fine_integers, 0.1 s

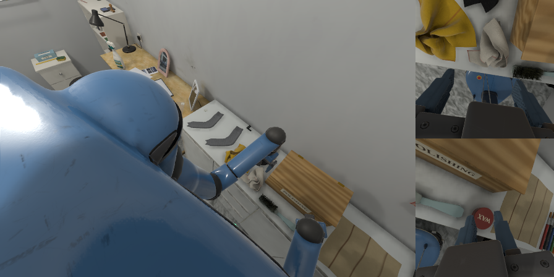R 470 -167 164, 51 -22 -83, 51 -71 49, 30. L 509 162 211, 0 0 -100, 0 -100 0, 94. Base. Head 50 55. Camera 77 55 936, 37 44 -82, 77 -64 0
46979,-16727,16447,25175,9151,5828,3028,50947,16167,21100,-31416,0,9,9400,0,0,0,8721,9613

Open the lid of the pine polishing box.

47737,-16309,15967,23942,10299,6489,3028,50943,16161,21102,-31415,0,4,9400,-1,0,0,8697,9615
